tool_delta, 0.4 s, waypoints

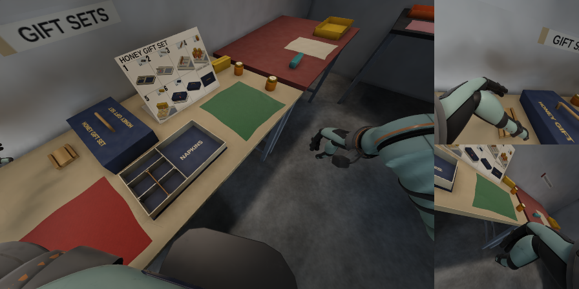R 275 371 227, -1 100 0, -4 0 100, 13, tips 12 26 104, 18 52 106, 3 52 105. L -647 332 223, 44 54 71, 85 0 -53, 77, tips 12 5 105, 18 -84 106, 4 -84 105. Base. Camera 510, -4 82 58, 100 4 0

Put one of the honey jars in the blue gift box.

R508494495499499500500t500499500i500500500m500500500 L493497493500501500500t500500500i500501500m500500500 B533491470
